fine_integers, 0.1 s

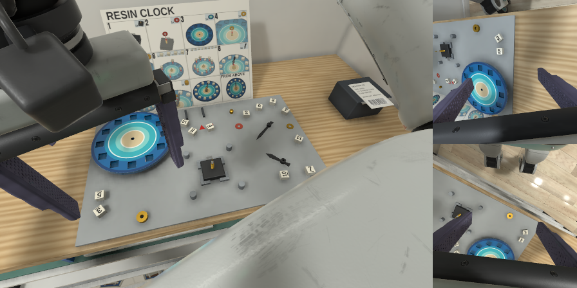R 305 -10 242, 0 0 -100, 0 100 0, 128. L 520 156 154, -16 -43 -89, 15 88 -45, 128. Base. Head -32 52. Camera 134 -40 484, 52 -33 -79, -53 -85 0
30450,-992,24189,0,-31412,21,12800,52008,15584,15396,-2788,-29289,6931,12800,0,0,0,-5569,9082

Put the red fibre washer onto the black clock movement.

30438,-979,24218,6,-31410,-3,12800,53660,14766,15186,-3678,-29888,4930,12800,-19,0,1,-5565,9083
